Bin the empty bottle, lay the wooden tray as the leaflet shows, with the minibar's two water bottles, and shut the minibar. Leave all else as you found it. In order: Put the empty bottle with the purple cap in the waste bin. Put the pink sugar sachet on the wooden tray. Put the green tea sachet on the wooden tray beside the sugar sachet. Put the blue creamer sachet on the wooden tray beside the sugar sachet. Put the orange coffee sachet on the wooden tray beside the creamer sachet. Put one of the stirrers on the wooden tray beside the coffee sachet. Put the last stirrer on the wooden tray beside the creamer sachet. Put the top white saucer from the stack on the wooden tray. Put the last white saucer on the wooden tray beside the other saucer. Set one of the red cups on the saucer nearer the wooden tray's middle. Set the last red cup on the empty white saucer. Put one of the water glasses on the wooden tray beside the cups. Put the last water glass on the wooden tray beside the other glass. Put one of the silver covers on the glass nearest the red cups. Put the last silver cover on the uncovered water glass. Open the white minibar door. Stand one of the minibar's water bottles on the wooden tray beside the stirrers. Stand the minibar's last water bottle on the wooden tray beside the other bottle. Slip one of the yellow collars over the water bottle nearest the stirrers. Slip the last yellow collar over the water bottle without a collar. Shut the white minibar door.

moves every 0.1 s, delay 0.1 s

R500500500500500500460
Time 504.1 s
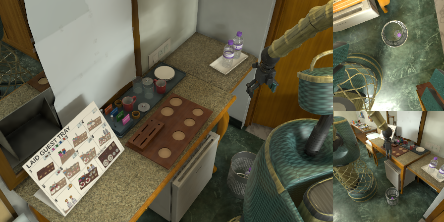C548 R620815567499600501595500532112e657659508

R498499509501500500460
R494497524502500500460
R491495538502500501466
R489494548503500501500
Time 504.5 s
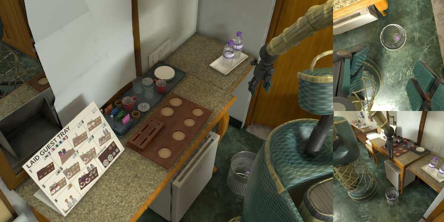C548 R618814574499600502595500532065e656660510

R489494552503500501500
R488493552504500501500
R488493553504500501500
R488493552504500501500
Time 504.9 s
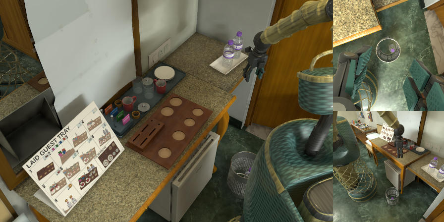C548 R614811597498600507595500532060e655666519

R488493552504500501500
R487493552505500501500
R487493553505500502500
R488494552504500502500
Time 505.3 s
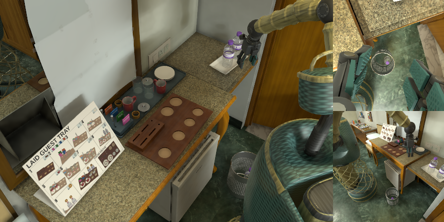C548 R608808620496599512595500532060e652675528

R488494553504501501500
R488495553504500501500e494527524
R487496552504500501500e496530525
R488498552504500501500
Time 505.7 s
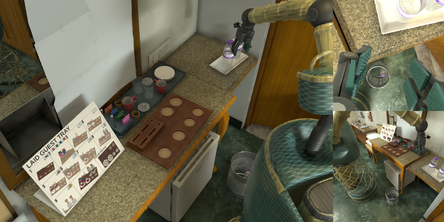C548 R603805644495599516595500532060e649686539

R488500553
R487502552502500501500
R488503544
R492503533
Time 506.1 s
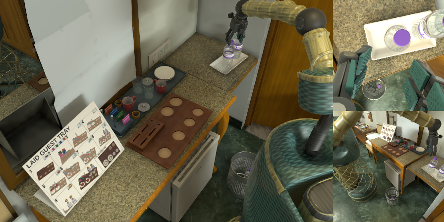C548 R597805666494598519595500531060e645704551

R495502519
hold
R499499500
hold
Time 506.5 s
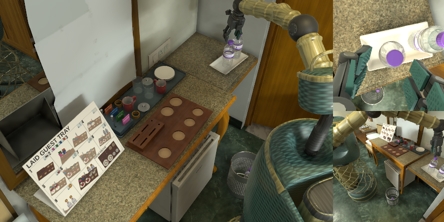C548 R596806673493598519595500531060e642714556

R500500500501500500490
R501505505
R503513511
R504519512
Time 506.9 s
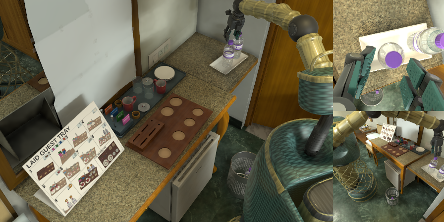C548 R596807675493598520595500531050e642715556

R503521509
R501518504
R500515500
R500511499
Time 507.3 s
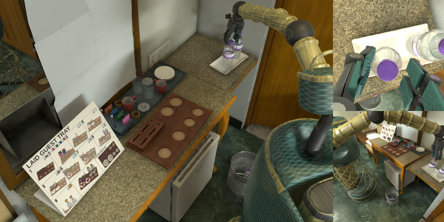C548 R597816678493598520595500531050e642723560

R500505500
hold
R499499499500500500476
hold
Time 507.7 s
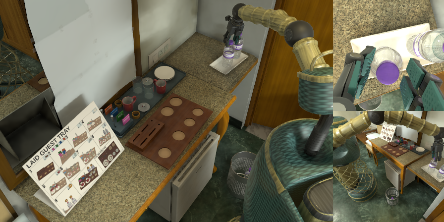C548 R597818678493598520595500531050e642724560

hold
hold
hold
R500499500500500500496
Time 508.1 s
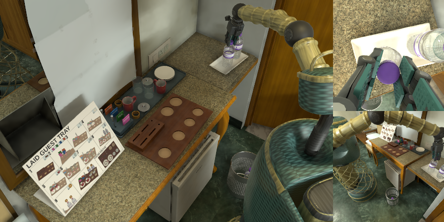C548 R597818678493598520595500531029e642724560

hold
hold
R500497500
R500485500
R501471497
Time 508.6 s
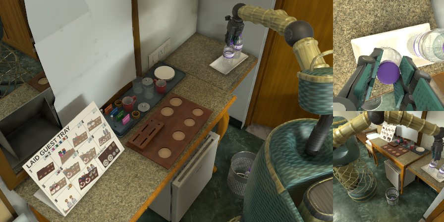C548 R597818678493598520595500531029e642724560

R509469486
R517476474
R525488464
R528500458
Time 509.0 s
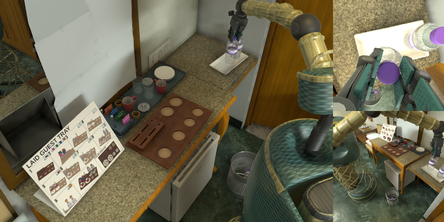C548 R601807673493598521595500531029e646711555

R529506456
R530506456
R529505455e523469479
R529505455e523471479
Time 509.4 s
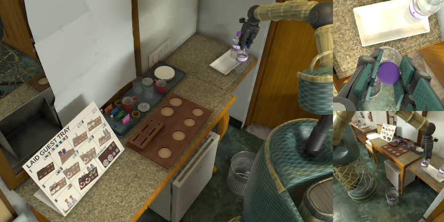C548 R614808654493598521595500531029e656692545

R529508456e519475480
R527512456e516479482
R524518457498500499500e512484486
R520524459e507490491
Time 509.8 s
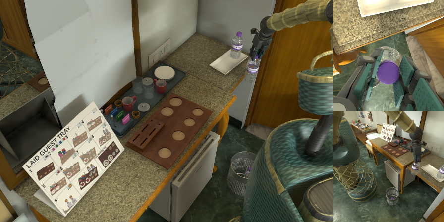C548 R627812634493598521595500531029e665680536

R515532462
R511537465498501499500
R505542469
R501545473
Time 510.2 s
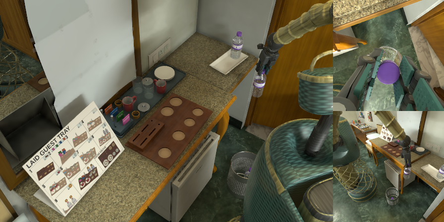C548 R634825617494598519595500531029e666678534

R499547475498500500500
R498547476
R497547477499500499500
R497546477499500499500
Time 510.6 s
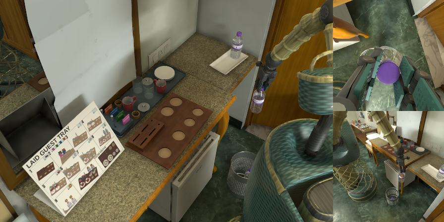C548 R634846606494598516595500531029e659686540

R496547476
R495547477499499500500
R494547477
R493546477
